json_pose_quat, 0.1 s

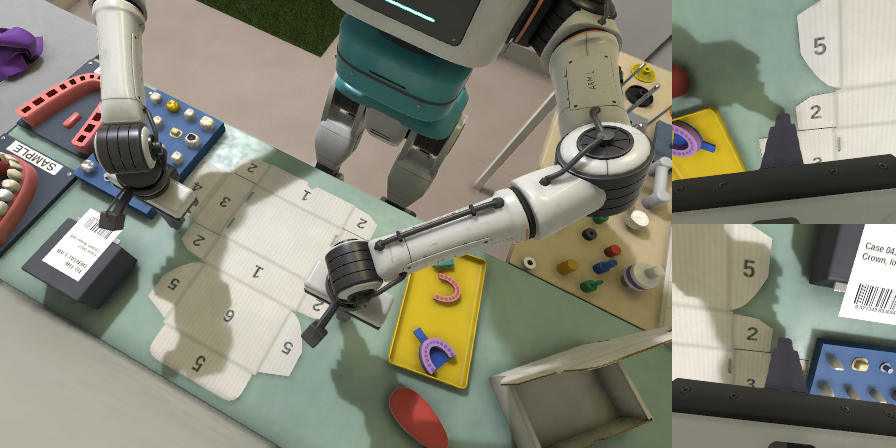R 567 -225 848, -1 -7 -100, 4 -100 7, 0. L 556 149 844, -1 7 -100, 4 -100 -7, 0. Camera 705 143 1541, -39 -13 -91, -49 87 9
{"right": {"position": [0.567, -0.225, 0.848], "rotation": [0.033, 0.999, 0.021, -0.004], "gripper": 0.000}, "left": {"position": [0.556, 0.149, 0.844], "rotation": [0.034, -0.999, -0.018, 0.003], "gripper": 0.000}}

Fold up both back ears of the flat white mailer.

{"right": {"position": [0.570, -0.225, 0.831], "rotation": [0.034, 0.999, 0.021, 0.002]}, "left": {"position": [0.556, 0.149, 0.830], "rotation": [0.033, -0.999, -0.018, 0.000]}}
